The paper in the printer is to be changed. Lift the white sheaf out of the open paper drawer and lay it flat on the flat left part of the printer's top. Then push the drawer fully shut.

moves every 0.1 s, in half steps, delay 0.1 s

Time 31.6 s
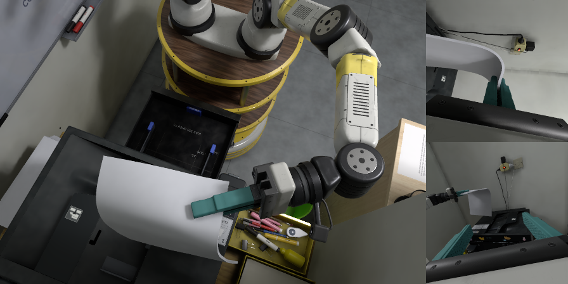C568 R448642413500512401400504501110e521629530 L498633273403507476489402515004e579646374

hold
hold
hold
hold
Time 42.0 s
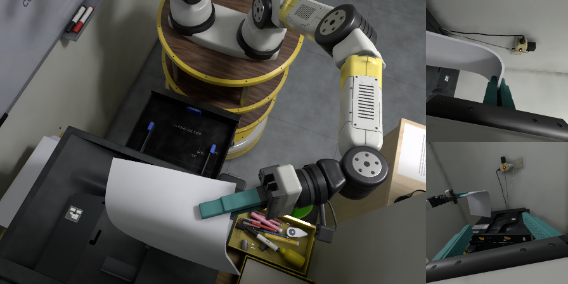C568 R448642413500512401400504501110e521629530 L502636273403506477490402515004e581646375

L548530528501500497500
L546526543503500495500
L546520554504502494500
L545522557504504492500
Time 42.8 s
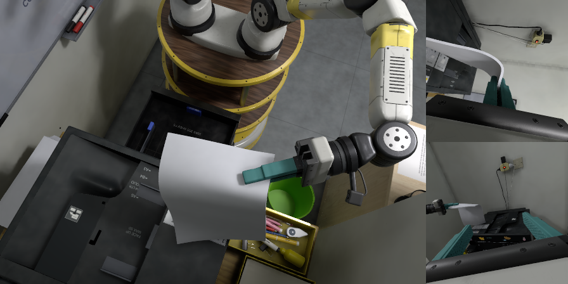C568 R448642413500512401400504501110e521629530 L523651293404519480479403510004e596634393

L534560569512508479500
L531566567511508477500
L525576561511506477500
L519584555512504479500
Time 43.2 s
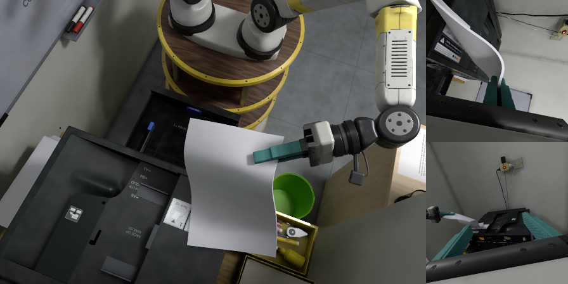C568 R448642413500512401400504501110e521629530 L530665307407535487464407503004e597628402

L509590545511502483500
L500592532508500487500
L489594512505500490500
L482592491504500492500
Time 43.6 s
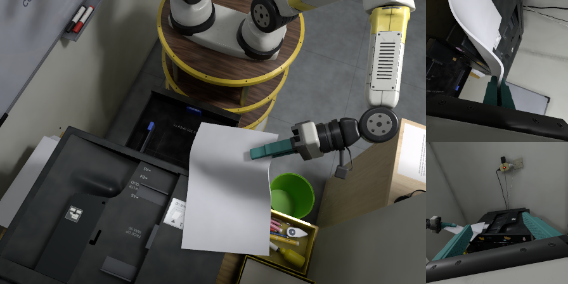C568 R448642413500512401400504501110e521629529 L531685315412546491454411497004e596626406

L474578467501500497500
L469562447
L467542433
L465524429499500498500
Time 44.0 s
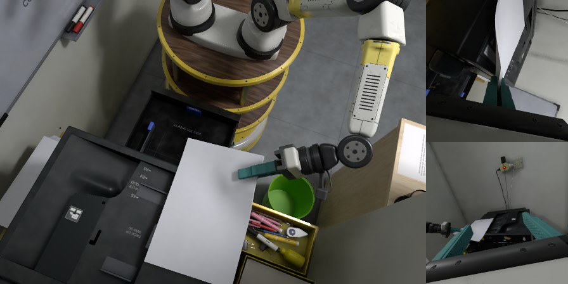C568 R448642413500512401400504501110e521629529 L526701306412548492453412496004e598634394

L465514429
L467512433499500498500
L474508448
L481504464
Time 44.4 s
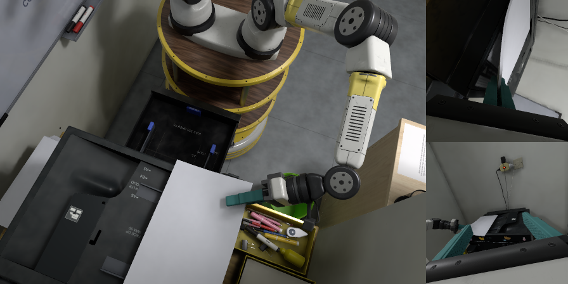C568 R448642413500512401400504501110e521629530 L518705291413549494452413497004e593646380

L492502484
L497500497
hold
hold
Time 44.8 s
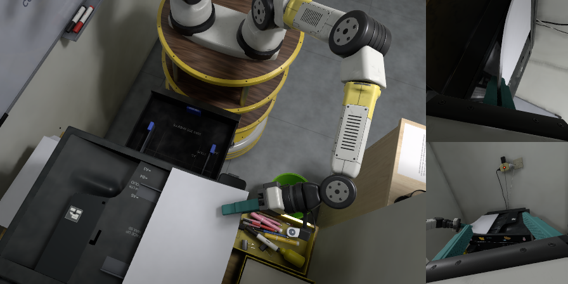C568 R448642413500512401400504501110e521629530 L517706287413548493452412497004e591649376

L501498502501500497500
hold
L499498503499500498522
hold
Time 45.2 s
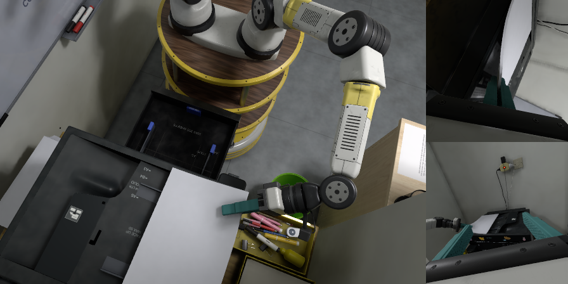C568 R448642413500512401400504501110e521629530 L517706287413549494451413496004e591649376

hold
hold
hold
hold
hold
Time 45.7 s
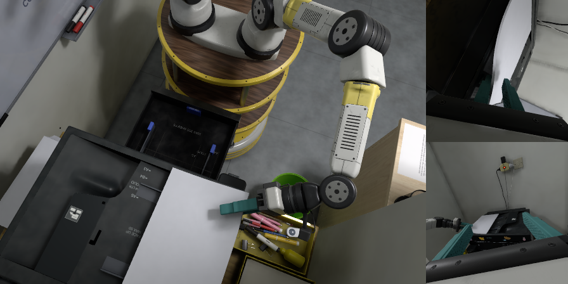C568 R448642413500512401400504501110e521629530 L517706287413549493451413496026e591649376

hold
L508498504
L525498504
L538498506
L544496506
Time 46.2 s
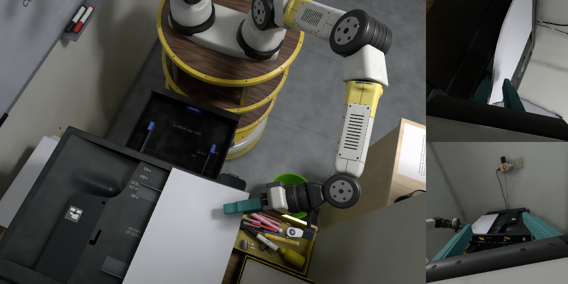C568 R448642413500512401400504501110e521629530 L520706287413550493451413496026e592649376

L544496506
L544494506500498500500
L551488506499496498500
L561478507501494497500
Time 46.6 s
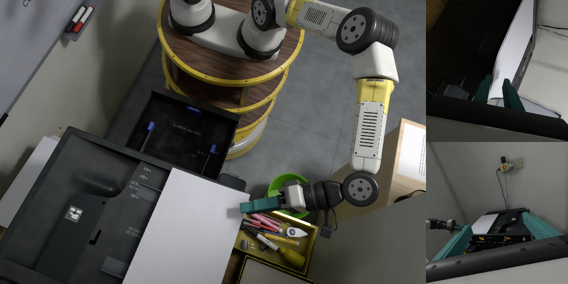C568 R448642413500512401400504501110e521629530 L530705288413550492451413496026e596649378

L575472510501490496500
L588468517502488493500
L581484538503490495500
L555514570506494498500e529466555
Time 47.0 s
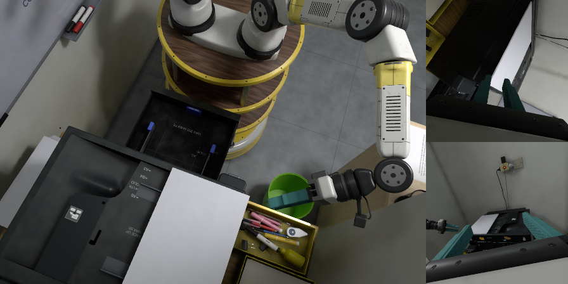C568 R448642413500512401400504501110e521629530 L548700291416553486448415491026e600644385

L526538590506500500500
L505552595504504501500
L492556596504506501474
L490558596506506500500
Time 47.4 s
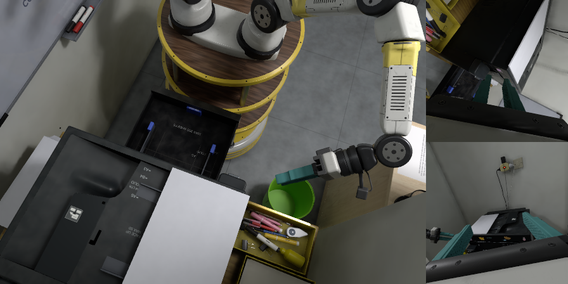C568 R448642413500512401400504501110e521629529 L553709310416553488448415488026e605636397

L491558598506506500500
L491558598507508502500
L492558596507508502500
L492558596506506500500
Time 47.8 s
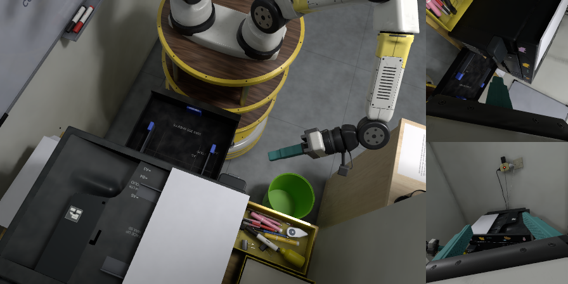C568 R448642413500512401400504501110e521629529 L551722331415552494449415486000e607632404

L493558597504506501500
L493558597505506503500
L492558596507506502500
L492558596506508500500
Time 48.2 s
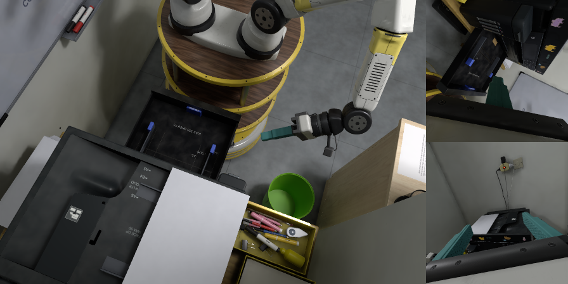C568 R448642413500512401400504501110e521629529 L549735351414551499450415485000e609632407

L492558596506508500500e527518504
L492558596506506500500
L492558596504506501500
L492558596504506501500
